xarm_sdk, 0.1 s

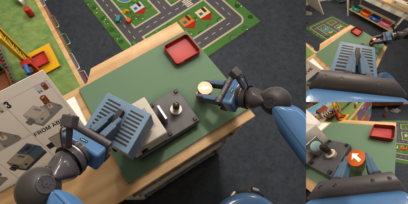R 582 -229 81, 78 29 -55, 34 -94 0, 46. L 620 72 257, 30 -76 -57, -93 -37 0, 14. Camera 391 70 807, 35 -18 -92, -63 -78 -8
right.set_servo_cartesian([582.5, -228.8, 80.8, 179.9, -56.3, 20.2])
right.set_gripper_position(416)
left.set_servo_cartesian([620.3, 71.6, 257.0, 180.0, -55.0, -68.1])
left.set_gripper_position(124)

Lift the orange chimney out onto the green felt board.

right.set_servo_cartesian([581.7, -228.5, 76.4, 180.0, -56.3, 20.2])
right.set_gripper_position(326)
left.set_servo_cartesian([620.2, 71.6, 257.4, 180.0, -55.1, -68.1])
left.set_gripper_position(0)
